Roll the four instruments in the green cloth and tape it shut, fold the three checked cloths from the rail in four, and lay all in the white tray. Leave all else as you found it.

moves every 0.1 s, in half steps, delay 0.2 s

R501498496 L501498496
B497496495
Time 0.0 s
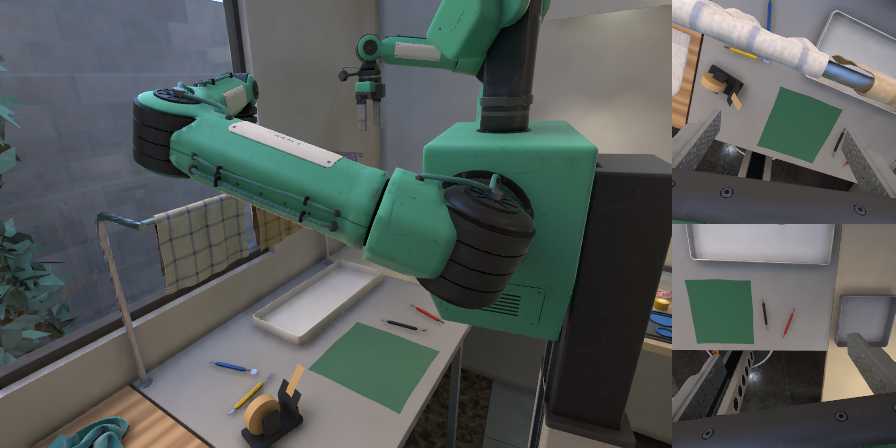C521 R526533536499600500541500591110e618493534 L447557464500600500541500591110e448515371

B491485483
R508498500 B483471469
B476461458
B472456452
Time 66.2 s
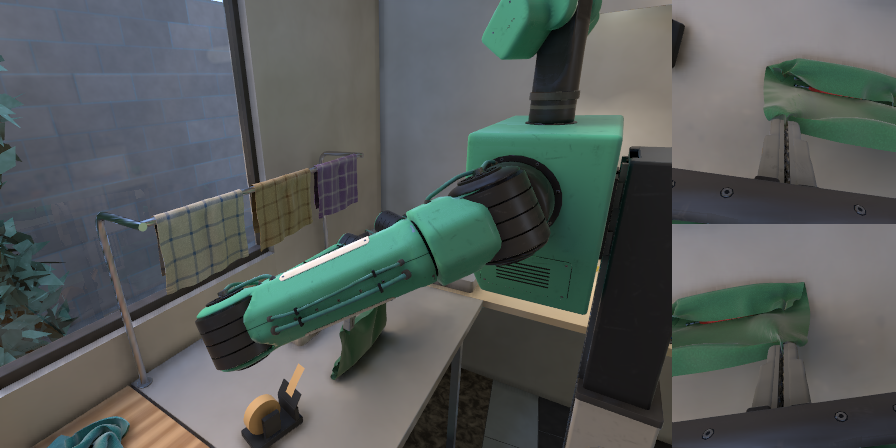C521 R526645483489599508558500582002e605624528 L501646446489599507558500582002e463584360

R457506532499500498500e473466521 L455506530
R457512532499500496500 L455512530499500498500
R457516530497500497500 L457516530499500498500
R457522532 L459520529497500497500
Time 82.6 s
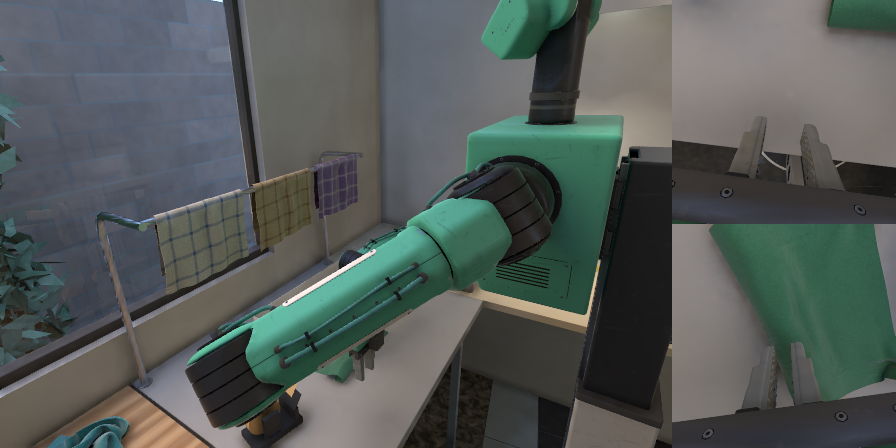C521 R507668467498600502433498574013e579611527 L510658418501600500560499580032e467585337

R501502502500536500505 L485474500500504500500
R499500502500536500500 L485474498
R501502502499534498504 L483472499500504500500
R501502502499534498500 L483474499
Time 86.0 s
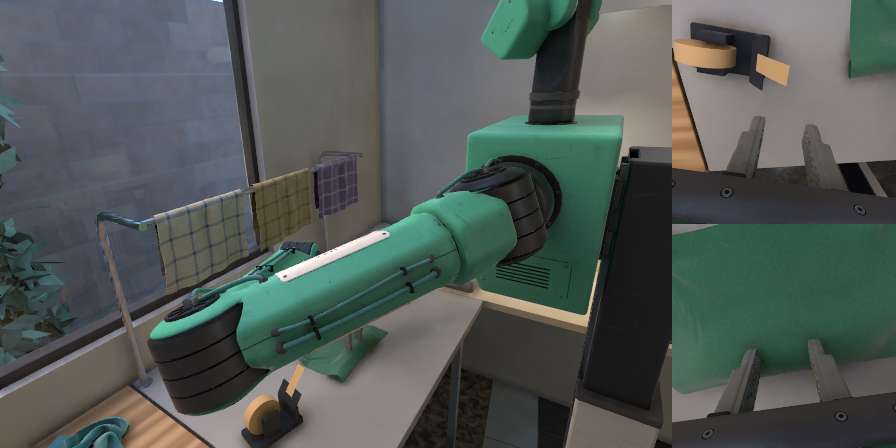C521 R504677469500600500558500582043e587627512 L479639416500600500576500565035e466566325

R502504499
R502504499
R502504499
R502504501
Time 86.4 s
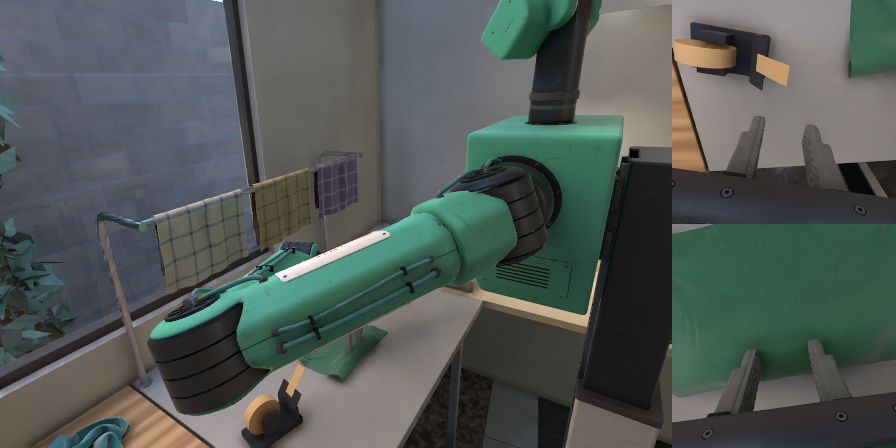C521 R504678469500600500558500582043e587628512 L479639416500600500576500565035e466566325

R502504501
R504504501
R504504499
R502504499
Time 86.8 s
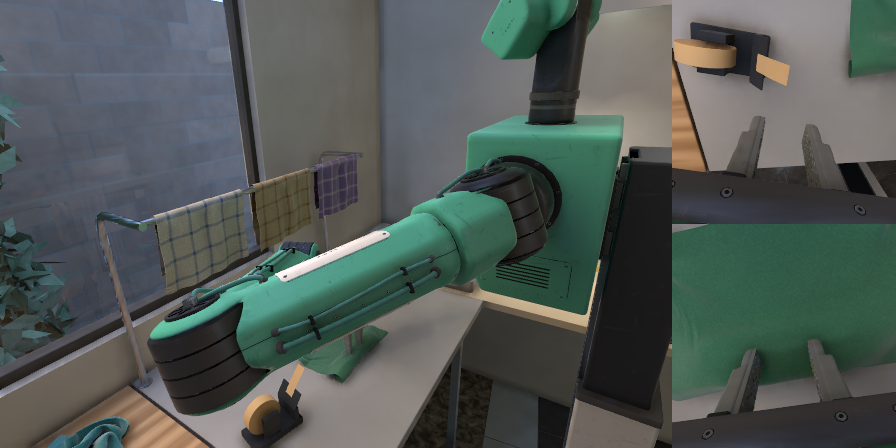C521 R504680469500600500558500582043e587628512 L479639416500600500576500565035e466566325

R502504499
R502504501
R502504501
R502504501
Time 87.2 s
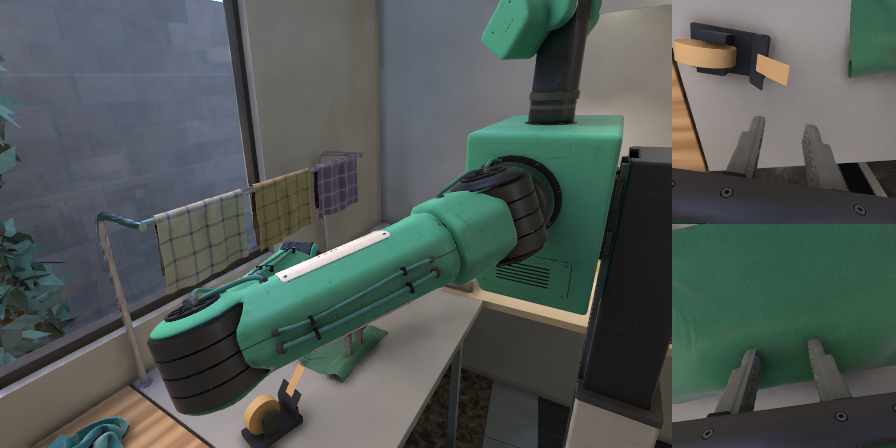C521 R504681469500600500558500582043e588628511 L479639416500600500576500565035e466566325

R502498501
hold
hold
hold
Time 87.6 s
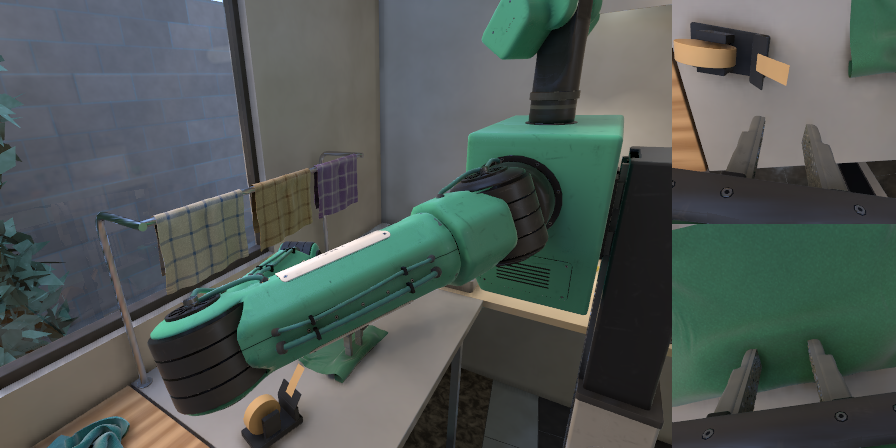C521 R504681469500600500558500582043e588628511 L479639416500600500576500565035e466566325

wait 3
R502500499
hold
R502502499
hold
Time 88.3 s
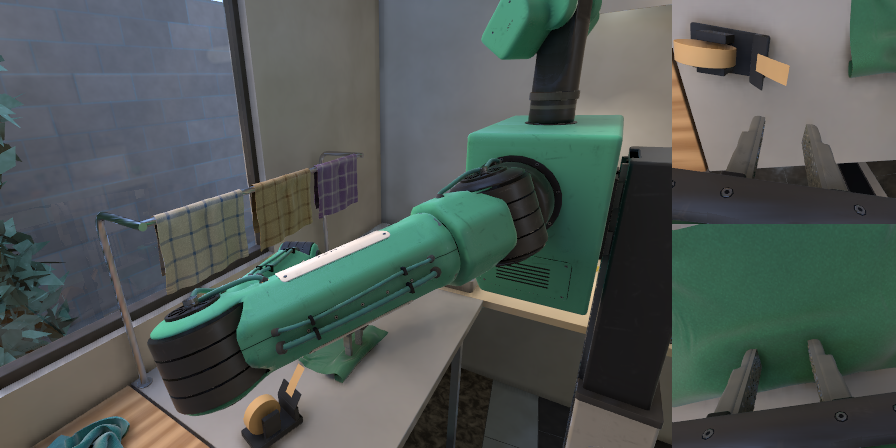C521 R504681469500600500558500582043e588628511 L479639416500600500576500565035e466566325

R508502498
R513502494
R516502491
R516502491
R517502493
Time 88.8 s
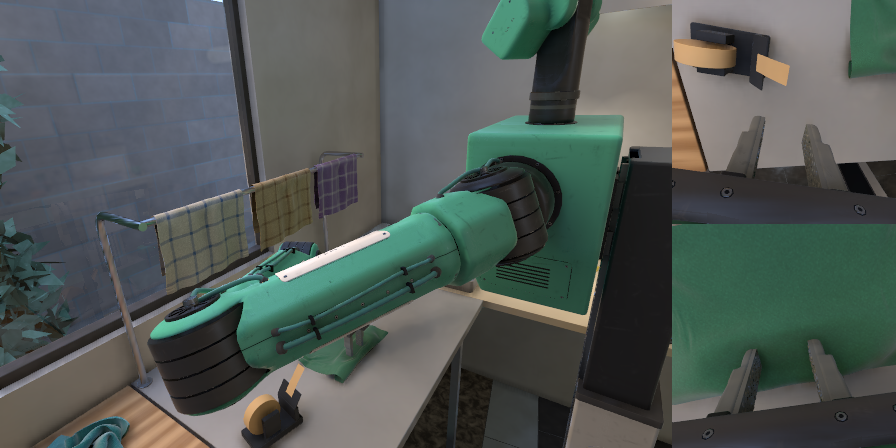C521 R505682469500600500558500582043e588628511 L479639416500600500576500565035e466566325

R517502493
R516502491
R516502491
R517502493
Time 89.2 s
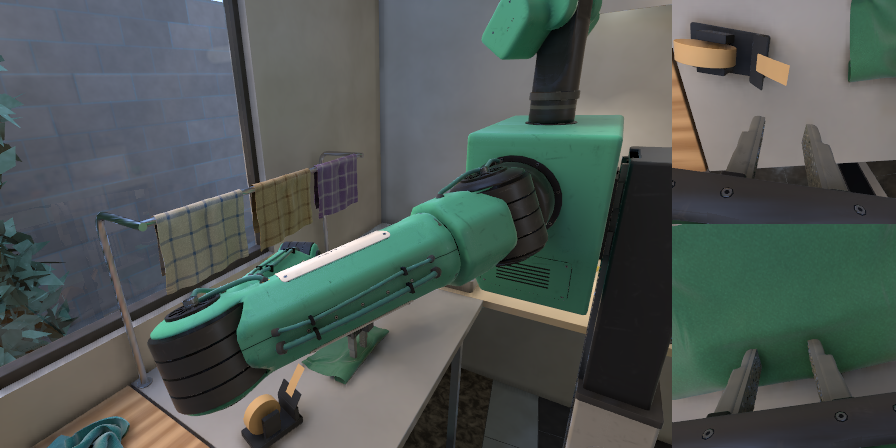C521 R507682467500600500558500582043e590629511 L479639416500600500576500565035e466566325

R517502493
R517502493
R516502491500500500500
R518502490
